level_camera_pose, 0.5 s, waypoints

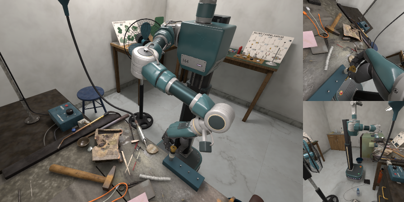R 109 470 358, 0 100 3, -91 -1 42, 17, tips 17 32 124, 22 62 125, 4 65 125, -13 60 122, -27 61 109. Base. Camera 1371, 3 58 82, 100 -5 0
R527617339500600503409499542017t500500500i500500500m500500500r500500500l500500500 B500500500

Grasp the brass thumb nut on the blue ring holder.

R527618341503600501497499600002t498511496i499494498m500496499
